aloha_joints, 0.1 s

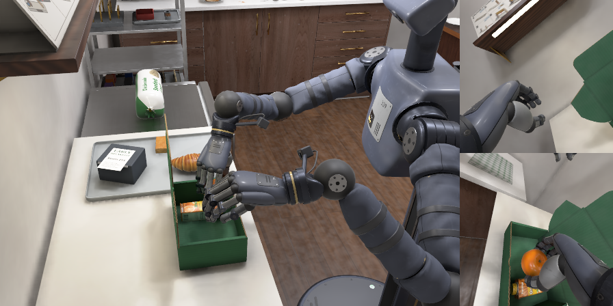R joints 65 -1 -53 77 60 -79 -10, 545 143 134, 0 0 -100, 31 95 0, 53, tips 15 13 124, 21 81 125, 4 80 125, -13 75 122, -27 90 109. L joints 7 60 23 125 44 -61 26, 534 427 298, 64 4 -77, -76 -6 -64, 22, tips 15 -28 125, 21 -65 125, 4 -65 125, -12 -66 122, -28 -68 109. Torso joints 736. Base. Camera 498 1046 833, 2 -84 -54, -100 -3 1
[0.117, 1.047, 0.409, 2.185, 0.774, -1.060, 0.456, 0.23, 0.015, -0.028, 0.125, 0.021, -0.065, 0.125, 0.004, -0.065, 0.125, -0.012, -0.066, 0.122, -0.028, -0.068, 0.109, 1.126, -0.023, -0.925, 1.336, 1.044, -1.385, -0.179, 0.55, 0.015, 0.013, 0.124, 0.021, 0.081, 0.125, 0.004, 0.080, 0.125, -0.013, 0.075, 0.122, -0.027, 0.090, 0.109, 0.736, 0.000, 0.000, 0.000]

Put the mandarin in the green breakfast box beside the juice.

[0.118, 1.046, 0.408, 2.186, 0.772, -1.060, 0.458, 0.22, 0.015, -0.029, 0.124, 0.021, -0.065, 0.125, 0.004, -0.066, 0.125, -0.012, -0.066, 0.122, -0.028, -0.068, 0.109, 1.122, -0.021, -0.981, 1.325, 1.049, -1.327, -0.169, 0.40, 0.016, 0.023, 0.123, 0.021, 0.074, 0.125, 0.004, 0.076, 0.125, -0.013, 0.075, 0.122, -0.027, 0.090, 0.109, 0.736, 0.000, 0.000, 0.000]
